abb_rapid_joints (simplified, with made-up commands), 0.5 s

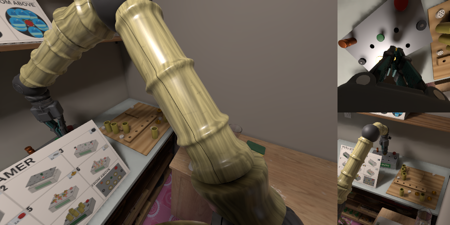R joints 138 -2 34 85 -24 -60 54, 771 92 172, -1 0 -100, -23 -97 0, 4. Torso joints 535. Base. Camera 121 -53 572, 66 -50 -56, -60 -80 0
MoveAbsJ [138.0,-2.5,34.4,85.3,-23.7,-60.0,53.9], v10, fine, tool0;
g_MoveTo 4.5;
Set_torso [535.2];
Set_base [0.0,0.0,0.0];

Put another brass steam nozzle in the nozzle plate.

MoveAbsJ [135.0,-9.2,35.0,80.5,-21.0,-58.4,57.9], v200, fine, tool0;
g_MoveTo 0.0;
